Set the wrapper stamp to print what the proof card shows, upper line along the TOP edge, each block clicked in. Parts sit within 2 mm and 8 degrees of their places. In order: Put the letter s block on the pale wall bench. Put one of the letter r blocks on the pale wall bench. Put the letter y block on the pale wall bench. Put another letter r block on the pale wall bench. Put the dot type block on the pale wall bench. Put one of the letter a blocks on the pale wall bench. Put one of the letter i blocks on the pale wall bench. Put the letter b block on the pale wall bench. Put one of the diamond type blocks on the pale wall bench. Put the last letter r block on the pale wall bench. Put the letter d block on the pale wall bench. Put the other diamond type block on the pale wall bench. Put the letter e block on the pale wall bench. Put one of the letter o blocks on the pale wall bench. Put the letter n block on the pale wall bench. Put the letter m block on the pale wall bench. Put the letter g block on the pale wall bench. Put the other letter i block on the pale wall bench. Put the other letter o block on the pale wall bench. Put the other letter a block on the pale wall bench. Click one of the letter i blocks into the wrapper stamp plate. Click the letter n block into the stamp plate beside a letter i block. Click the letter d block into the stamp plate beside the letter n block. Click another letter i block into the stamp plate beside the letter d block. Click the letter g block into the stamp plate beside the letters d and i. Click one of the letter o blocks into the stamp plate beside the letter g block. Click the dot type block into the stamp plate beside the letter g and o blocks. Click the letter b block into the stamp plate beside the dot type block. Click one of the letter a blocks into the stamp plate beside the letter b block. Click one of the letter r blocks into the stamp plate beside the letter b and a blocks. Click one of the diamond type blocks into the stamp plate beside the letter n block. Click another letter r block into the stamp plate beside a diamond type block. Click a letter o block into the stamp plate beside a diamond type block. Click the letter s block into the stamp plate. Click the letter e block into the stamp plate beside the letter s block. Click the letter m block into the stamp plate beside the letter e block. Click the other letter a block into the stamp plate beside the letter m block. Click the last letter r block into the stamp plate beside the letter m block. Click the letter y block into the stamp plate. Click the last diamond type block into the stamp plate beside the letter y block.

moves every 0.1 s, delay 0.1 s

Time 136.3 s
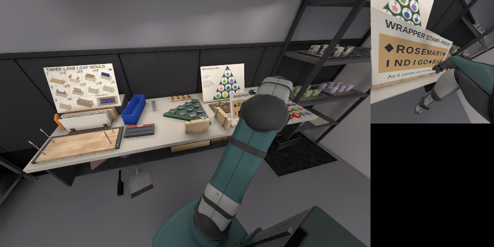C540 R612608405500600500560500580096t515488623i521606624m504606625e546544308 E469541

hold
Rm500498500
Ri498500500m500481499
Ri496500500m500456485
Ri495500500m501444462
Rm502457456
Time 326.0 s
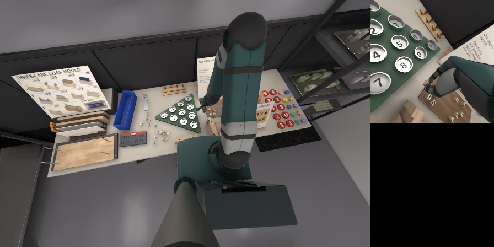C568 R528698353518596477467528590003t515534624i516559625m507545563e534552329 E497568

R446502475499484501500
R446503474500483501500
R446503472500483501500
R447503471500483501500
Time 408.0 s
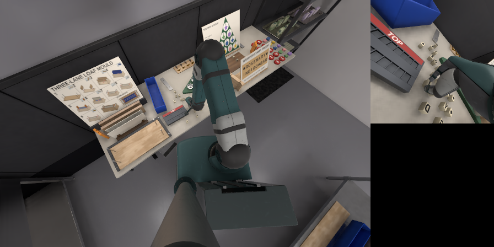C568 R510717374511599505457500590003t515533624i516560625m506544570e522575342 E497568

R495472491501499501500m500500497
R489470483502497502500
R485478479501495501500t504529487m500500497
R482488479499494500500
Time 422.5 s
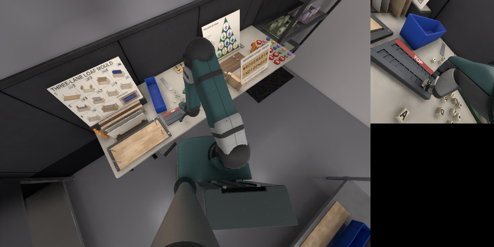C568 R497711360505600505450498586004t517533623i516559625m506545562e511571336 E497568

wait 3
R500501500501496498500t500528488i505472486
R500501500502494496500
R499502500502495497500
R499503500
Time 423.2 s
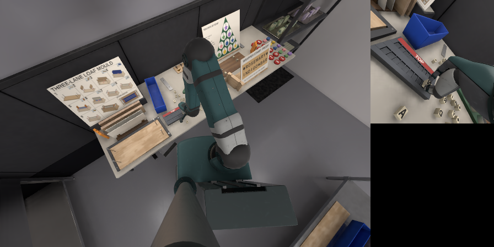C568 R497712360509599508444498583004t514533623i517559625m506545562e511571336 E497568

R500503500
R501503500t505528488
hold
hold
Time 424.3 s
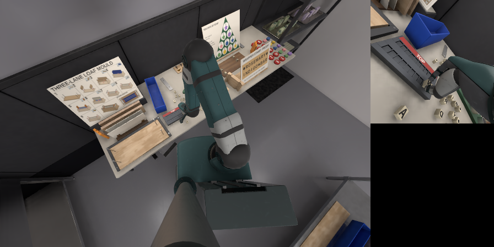C568 R497712360509599508444498583004t514533623i517559625m506545562e511572336 E497568

hold
R500499500
hold
hold
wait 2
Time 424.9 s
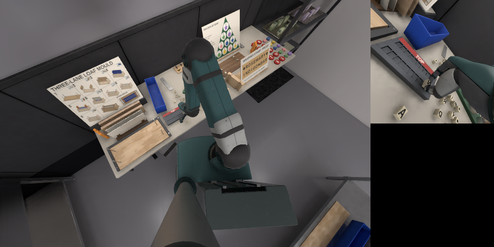C568 R497711360509599508444498583004t515533623i517559625m506545562e511571336 E497568

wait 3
R501500500501503503500
R501501500501506505500
R501502500t507528488
R501502500
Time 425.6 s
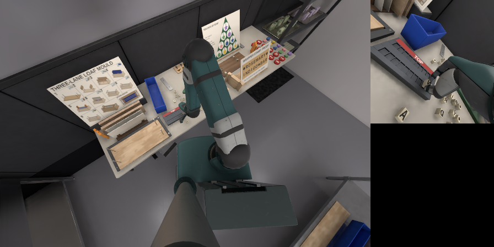C568 R497712360505600508449495586004t516533623i517559625m506545562e511572337 E497568

R500503500
R500503500
R500502500
hold
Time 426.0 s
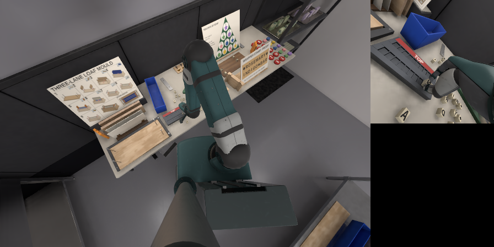C568 R497713360505600508449495586004t519533623i517559625m506545562e511573337 E497568

Rt502528488
hold
hold
R500499500
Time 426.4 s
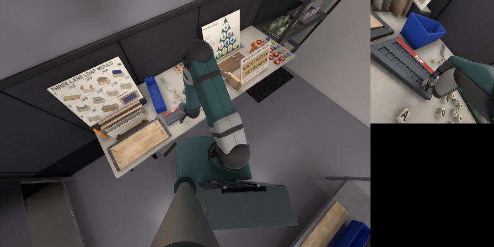C568 R497713360505600508449495586004t518533623i517559625m506545562e511573337 E497568

R500497500
R501497500
R501497499
hold
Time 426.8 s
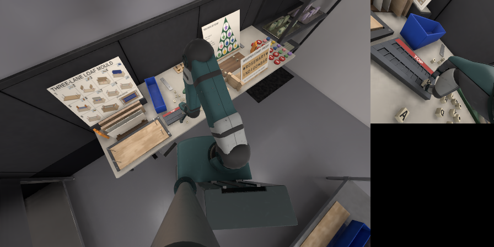C568 R497712360505600508449495586004t518533623i517559625m506545562e511572337 E497568

R500499500
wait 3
Rt501528488
hold
hold
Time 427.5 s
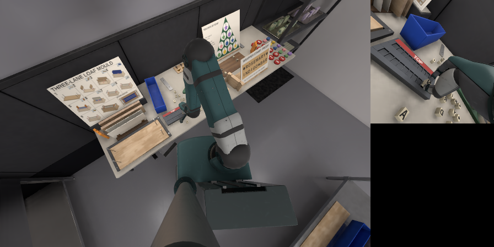C568 R497711360505600508449495586004t518533623i517559625m506545562e511572336 E497568

hold
R499500500500497497500
R499501500499494495500
R499502500500495496500
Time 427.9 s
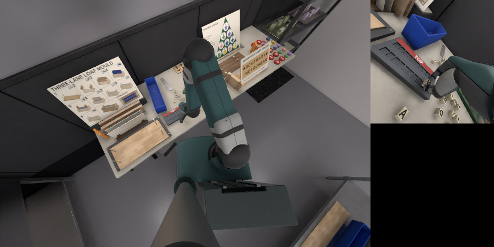C568 R497712360508599508445498583004t518533623i517559625m506545562e511571336 E497568

R500502500
R500503500500500500500
R500503500
R500502500
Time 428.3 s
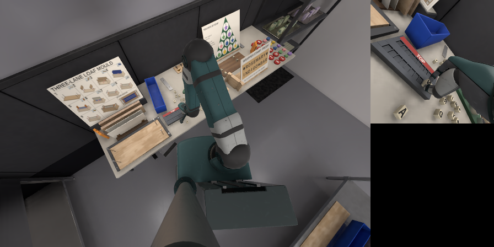C568 R497713360509599508443498582004t517533623i517559625m506545562e511572336 E497568

hold
hold
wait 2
R500501500
R500502500
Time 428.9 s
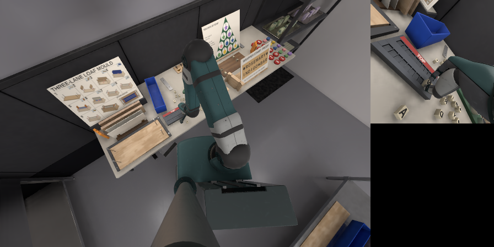C568 R497713360509599508443498582004t517533623i517559625m506545562e510573337 E497568

R500504500
R500506500
R500508500
R500509500
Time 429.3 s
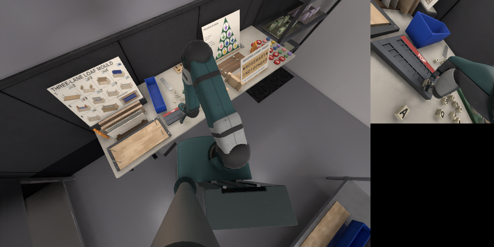C568 R497714360509599509443498582004t517533623i516559625m506545562e510574338 E497568

R500509500
hold
R500509500
hold
R500506500
R500502500
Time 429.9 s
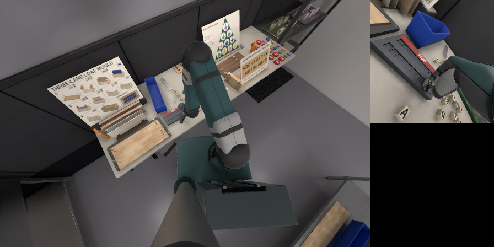C568 R497714360509599509443498582004t517533623i516559625m506545562e510574338 E497568

R500500500
R500499500
hold
R500499500
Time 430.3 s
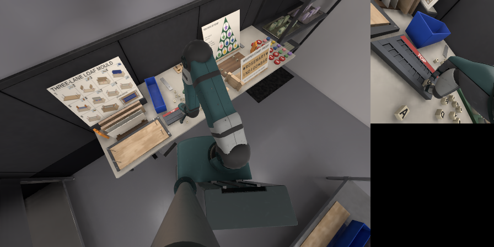C568 R497714360509599508443498582005t517532624i516559625m506545562e510573337 E497568

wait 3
Rt501515495i502485494
Rt499500500i500499500
Rt500498500i500502500
Rt500496500i500504500
Rt500495500i500506500m500500502
Rt499494500i499507500m500499507
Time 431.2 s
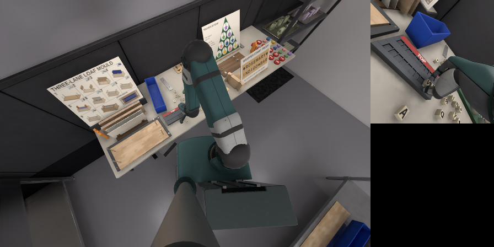C568 R497713360509599508443498582011t517529624i516564625m506545563e510573337 E497568

Rt499497500i499504500m500500507
Ri499502500m500500506
R500494500m500501504
R500484500m500500502
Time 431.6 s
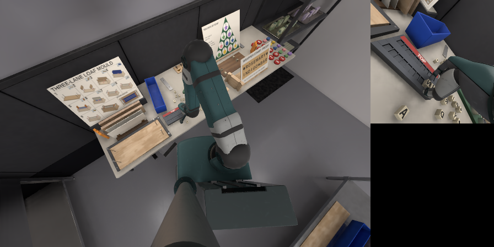C568 R497712360509599508443498582016t516525624i515568625m506544570e511572336 E497568

R508478502499503500500t499500501m500500502
R522478505499508501500m500500502
R533486509499512502500
R539497510498514502500m500500502
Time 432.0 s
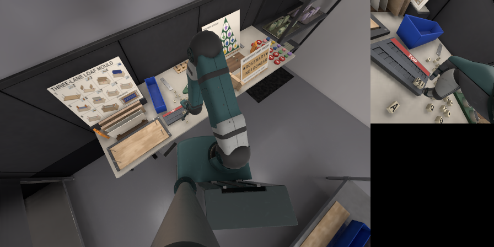C568 R505704362508599506452498588016t515525625i515568625m506544572e518564334 E497568

R537504510498514501500
R530506508498511501500m500499501
R522507506499508501500
R516509504500505500500
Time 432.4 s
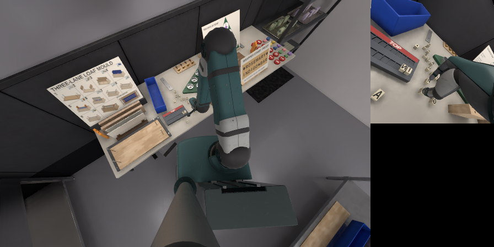C568 R517706365507600502468500595015t515525625i515568625m506544574e527566338 E497568

R510510503500503500500
R505508502
R502506500
hold
